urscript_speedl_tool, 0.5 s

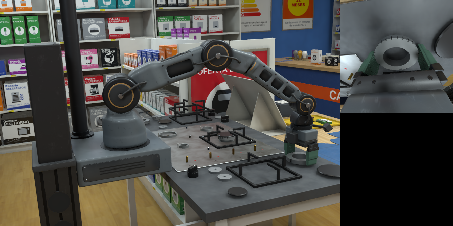R 424 451 1217, 0 100 0, 42 0 -91, 91. Base. Camera 470, -1 22 98, 100 5 0

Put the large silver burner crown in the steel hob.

speedl(in_tool([-0.002, -0.005, -0.043, 0.00, 0.00, 0.00]), a=5)
rq_move(41)
set_base([0.000, 0.000, 0.000])
